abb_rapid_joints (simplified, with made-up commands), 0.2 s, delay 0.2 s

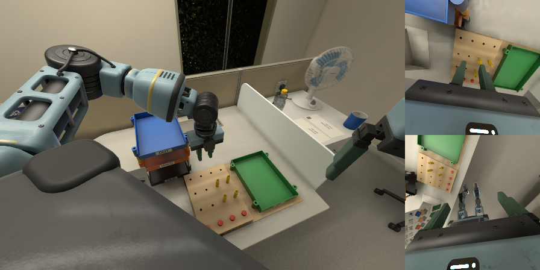R joints 113 29 -62 116 -69 115 -87, 347 -116 454, 0 0 -100, 0 -100 0, 110. L joints 117 46 -115 112 90 -72 -63, 436 227 207, 1 1 -100, 80 -60 0, 30. Torso joints 483. Base. Head 32 44. Camera 128 44 659, 61 38 -70, 53 -85 0
T_ROB_R: MoveAbsJ [112.6,29.3,-62.4,115.9,-69.4,114.6,-87.1], v10, fine, tool0;
T_ROB_R: g_MoveTo 110.0;
T_ROB_L: MoveAbsJ [116.9,46.4,-114.8,112.2,90.4,-71.9,-63.1], v10, fine, tool0;
T_ROB_L: g_MoveTo 29.7;
Set_torso [482.9];
Set_base [0.0,0.0,0.0];
Set_head [32.1,44.0];

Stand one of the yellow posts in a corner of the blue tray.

T_ROB_R: MoveAbsJ [112.8,29.2,-62.3,115.9,-69.3,114.6,-87.0], v10, fine, tool0;
T_ROB_L: MoveAbsJ [108.6,34.8,-117.4,104.9,84.2,-64.8,-56.1], v300, fine, tool0;
Set_base [-0.1,0.0,0.0];
